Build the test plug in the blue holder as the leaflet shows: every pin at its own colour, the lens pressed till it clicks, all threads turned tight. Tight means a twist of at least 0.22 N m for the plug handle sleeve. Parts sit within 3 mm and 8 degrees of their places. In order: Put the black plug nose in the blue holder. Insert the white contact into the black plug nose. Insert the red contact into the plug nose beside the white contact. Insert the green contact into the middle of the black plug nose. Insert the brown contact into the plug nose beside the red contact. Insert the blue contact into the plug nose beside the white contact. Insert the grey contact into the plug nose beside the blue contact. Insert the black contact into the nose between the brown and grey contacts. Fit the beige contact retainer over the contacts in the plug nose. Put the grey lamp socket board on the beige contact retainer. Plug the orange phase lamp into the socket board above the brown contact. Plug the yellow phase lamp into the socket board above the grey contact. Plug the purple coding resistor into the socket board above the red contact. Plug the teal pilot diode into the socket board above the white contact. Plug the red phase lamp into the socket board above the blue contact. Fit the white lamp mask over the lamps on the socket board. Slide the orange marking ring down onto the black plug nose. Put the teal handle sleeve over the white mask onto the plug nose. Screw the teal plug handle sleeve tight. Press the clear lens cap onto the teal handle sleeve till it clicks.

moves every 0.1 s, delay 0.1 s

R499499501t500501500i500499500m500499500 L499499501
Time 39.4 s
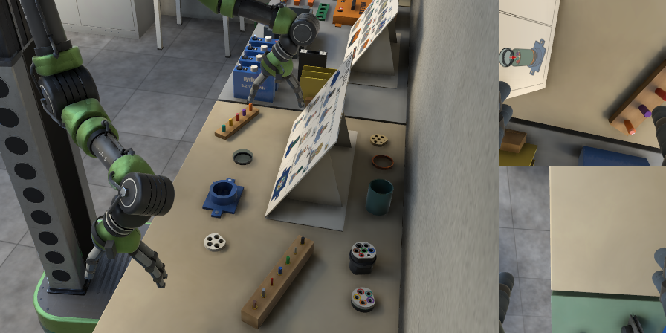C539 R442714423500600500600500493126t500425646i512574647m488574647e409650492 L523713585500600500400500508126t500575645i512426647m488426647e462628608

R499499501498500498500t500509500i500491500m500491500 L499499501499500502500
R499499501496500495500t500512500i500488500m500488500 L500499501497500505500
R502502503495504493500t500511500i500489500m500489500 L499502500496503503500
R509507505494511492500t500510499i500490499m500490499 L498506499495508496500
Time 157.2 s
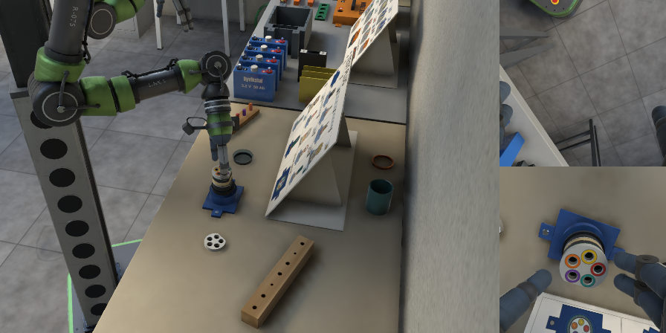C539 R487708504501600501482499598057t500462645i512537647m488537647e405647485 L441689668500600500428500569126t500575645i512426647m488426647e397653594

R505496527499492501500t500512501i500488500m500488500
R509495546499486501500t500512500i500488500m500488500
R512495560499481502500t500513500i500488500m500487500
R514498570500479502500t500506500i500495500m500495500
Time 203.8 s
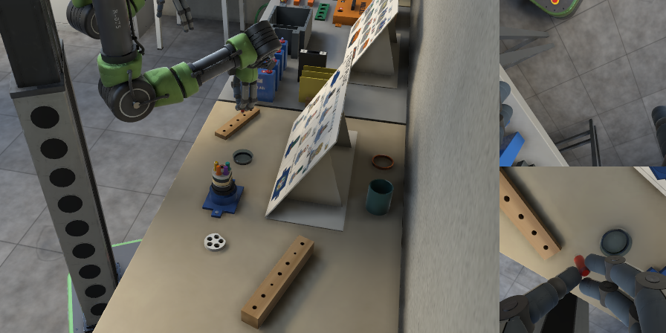C539 R498700559490599499541503409000t500490645i512511647m488503644e437655500 L441689668500600500428500569126t500575645i512426647m488426647e397653594

R504478482484542504500
R504479483484541503500
R503481485486535501500
R503485489488527500500
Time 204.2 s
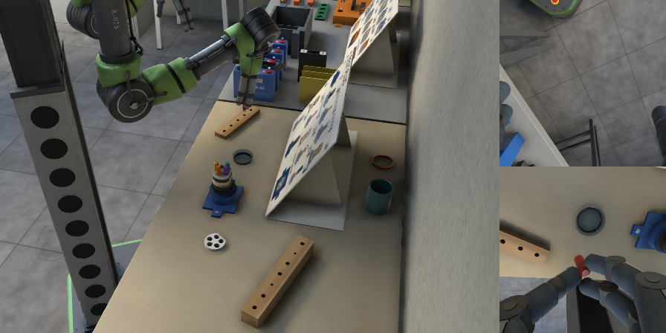C539 R500693552481598489495487401000t500490645i512511647m488503644e436655499 L441689668500600500428500569126t500575645i512426647m488426647e397653594

R501490493492517500500
R500495496
hold
hold
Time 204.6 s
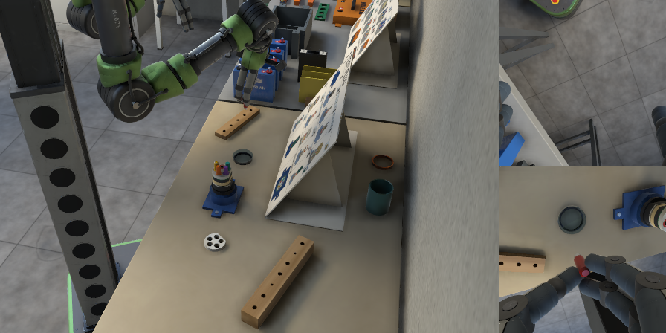C539 R501689550477596483472477407000t500490645i512511647m488503644e437655500 L441689668500600500428500569126t500575645i512426647m488426647e397653594

hold
B499499499
B494493490
B484481475
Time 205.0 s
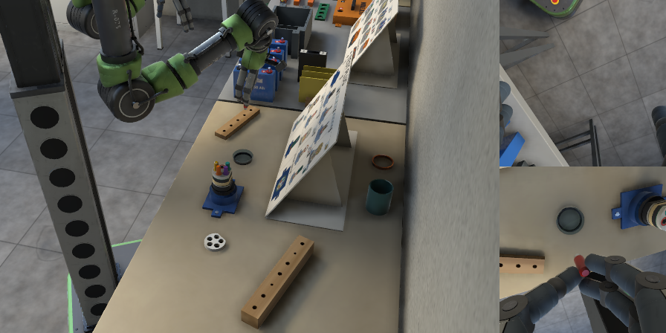C539 R501689549477596483471477407000t500490645i512511647m488503644e437655499 L441689668500600500428500569126t500575645i512426647m488426647e397653594

B474470460
B468465451
B468465451
B474470460
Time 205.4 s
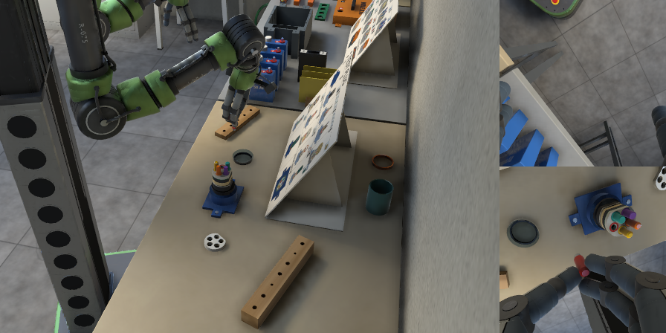C539 R492689521475596486460477412000t500490645i512511647m488503644e424655483 L448689646500600500437500578126t500575645i512426647m488426647e394653581

B484481475
hold
hold
hold
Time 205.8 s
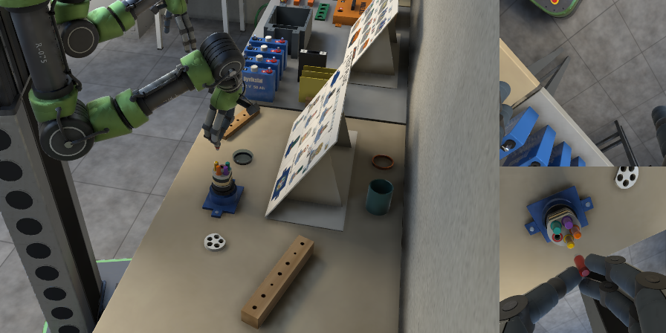C539 R485689506475596488454478414000t500490645i512511647m488503644e414655471 L449688634500600501442500582126t500575645i512426647m488426647e393653571

hold
hold
hold
hold
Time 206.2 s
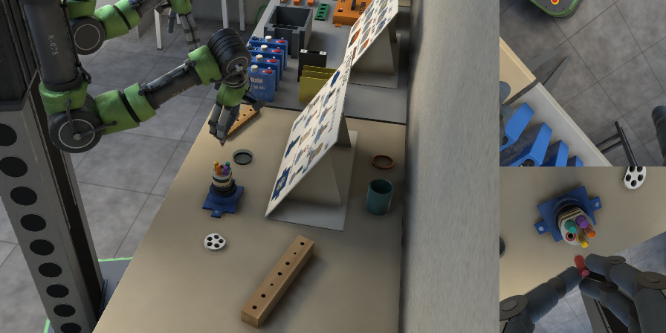C539 R487689509474596488454477414000t500490645i512511647m488503644e415655472 L451689637500600500442500581126t500575645i512426647m488426647e393653572

hold
hold
hold
hold
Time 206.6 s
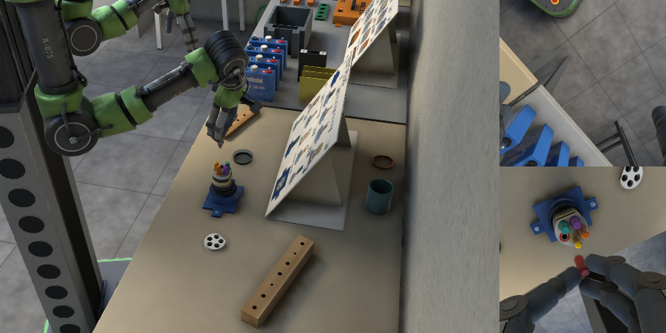C539 R486689508474596488454477414000t500490645i512511647m488503644e414655471 L450689636500600500442500582126t500575645i512426647m488426647e393653572

hold
hold
R499506500
R500514503500500499500
